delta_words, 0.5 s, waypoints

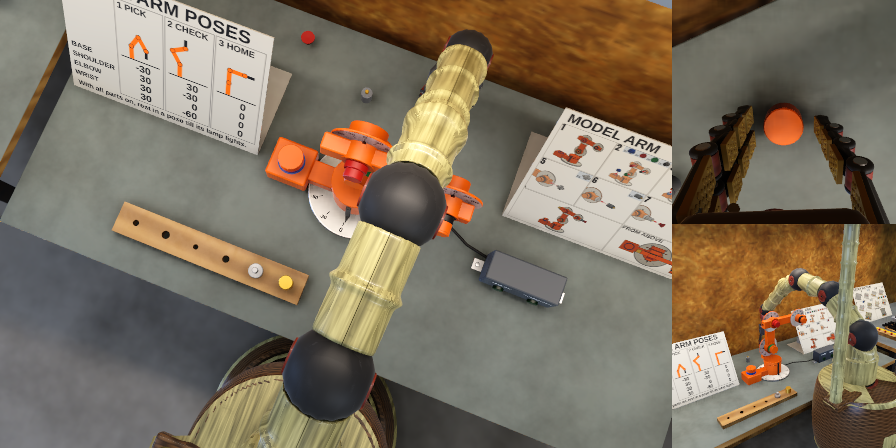R 219 1385 478, 0 100 0, 76 1 -66, 59. Base. Camera 1417, 0 99 17, 100 0 0

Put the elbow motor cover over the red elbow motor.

R left 1 down 9 tipaway 0 close 32 B500500500
